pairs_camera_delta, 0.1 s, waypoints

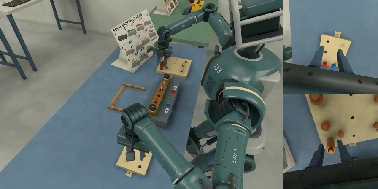R 130 -198 1213, 1 74 67, 94 23 -26, 36. L -21 215 675, 0 74 67, -94 -23 26, 35. Base. Camera 736, -1 -74 -68

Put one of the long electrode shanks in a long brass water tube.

R: position x=+0 y=+0 z=+0 rotation rx=+0.2 ry=+0.3 rz=+0.0 grip=-36 | L: position x=+0 y=+0 z=+0 rotation rx=+0.2 ry=+0.1 rz=+0.1 | base forward=+0 left=+0 turn_left=+0.0
